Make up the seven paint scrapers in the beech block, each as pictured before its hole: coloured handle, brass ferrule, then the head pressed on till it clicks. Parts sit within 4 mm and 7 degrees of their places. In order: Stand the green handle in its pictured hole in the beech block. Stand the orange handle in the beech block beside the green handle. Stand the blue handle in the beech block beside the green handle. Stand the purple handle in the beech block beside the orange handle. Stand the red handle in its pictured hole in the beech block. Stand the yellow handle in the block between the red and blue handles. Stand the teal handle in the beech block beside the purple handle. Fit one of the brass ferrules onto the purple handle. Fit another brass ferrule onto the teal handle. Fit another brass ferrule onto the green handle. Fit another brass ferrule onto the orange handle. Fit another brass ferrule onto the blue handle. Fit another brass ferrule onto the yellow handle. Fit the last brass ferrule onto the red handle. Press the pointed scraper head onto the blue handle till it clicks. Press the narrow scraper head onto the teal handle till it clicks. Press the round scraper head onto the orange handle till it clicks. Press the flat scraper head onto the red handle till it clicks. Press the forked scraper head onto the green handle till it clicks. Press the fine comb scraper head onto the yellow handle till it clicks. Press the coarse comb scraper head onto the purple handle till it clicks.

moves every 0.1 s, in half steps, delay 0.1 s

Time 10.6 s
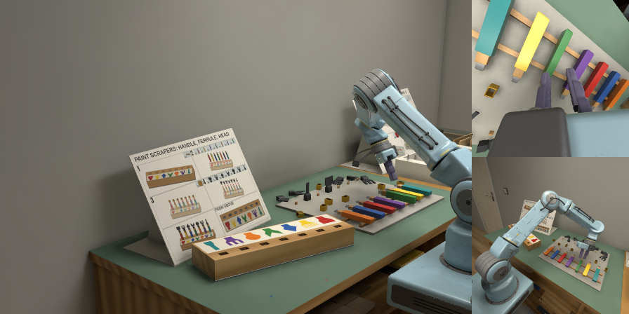C515 R626652742536587466485470406023e593574687

R500510498517548472500
R500510498519546472500
R502514498519546472500
R508522495516536478500
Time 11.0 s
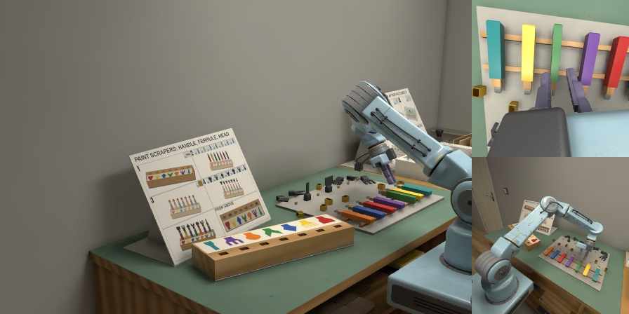C515 R626654742541584464447490416023e586582687

R511532491511524485500
R511532489
R511524489502502498500
R509512493
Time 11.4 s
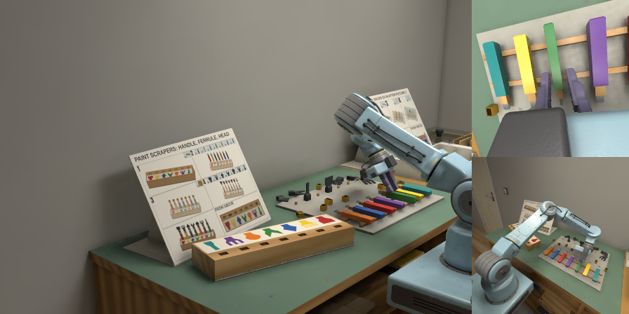C515 R628660740543582463434500425023e583588687

R504506498
hold
hold
hold
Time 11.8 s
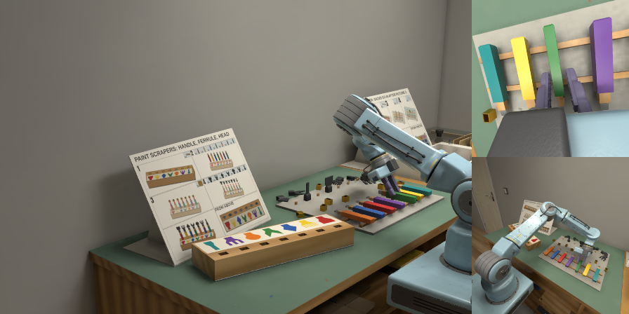C515 R629661739543582463435501424023e583588687

R505506493
R511514489500502500500
R511516489
R507514491
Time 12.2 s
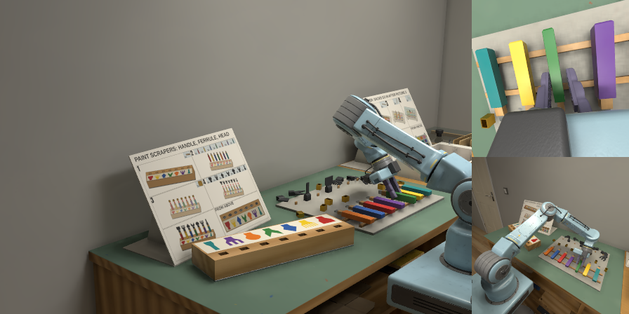C515 R631664738543582463434501425023e583589687

R504510496
hold
hold
hold
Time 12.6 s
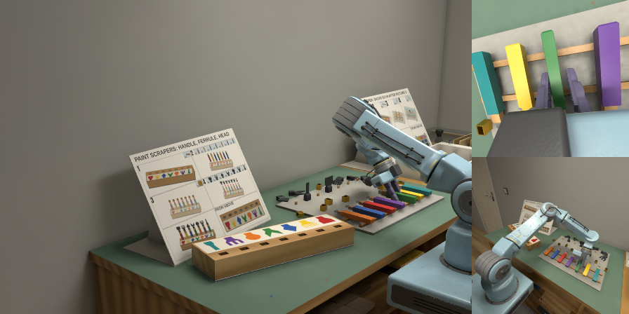C515 R632665737543582463434501425023e582589687

hold
R500500498500500500477
hold
R500500500
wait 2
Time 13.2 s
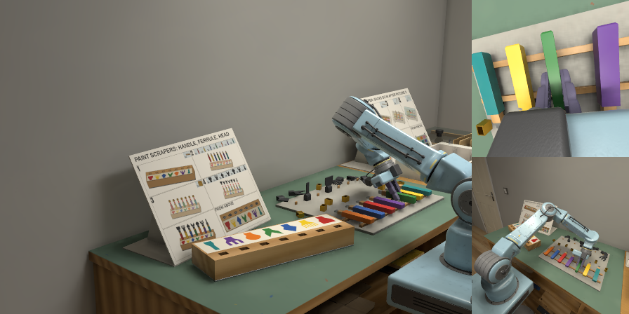C515 R632665737543582463434501425014e582589687

hold
R500490500
R498472498
R487458485500498502500
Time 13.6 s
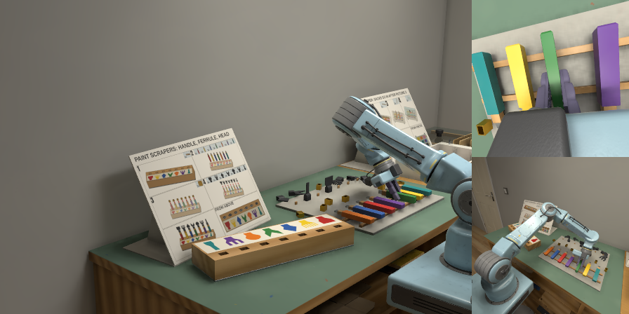C515 R632664737543582463434501425014e583587686

R469452467498498504500
R451450444493494513500
R433452428486490525500
R424456417483484536500
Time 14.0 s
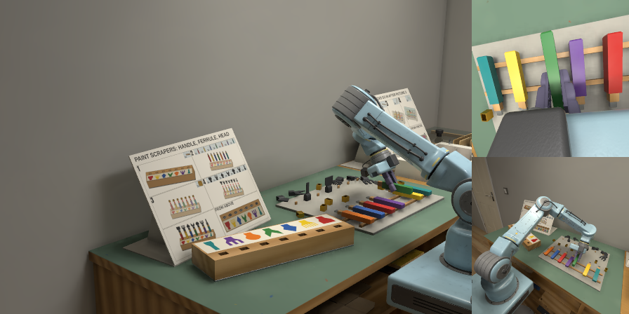C515 R623653728538584462437493423014e581574675

R419462413482480542500
R415464410482480546500
R413468410484480548500
R413474408489478549500
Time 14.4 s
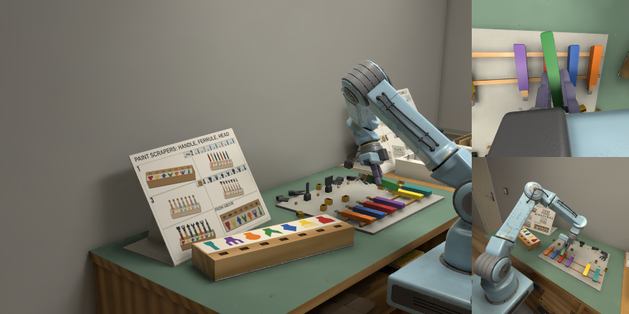C515 R605645709517588456455467417014e588556661

R411478408491478551500
R411482408493478551500
R413486410497478551500
R413486408499478550500
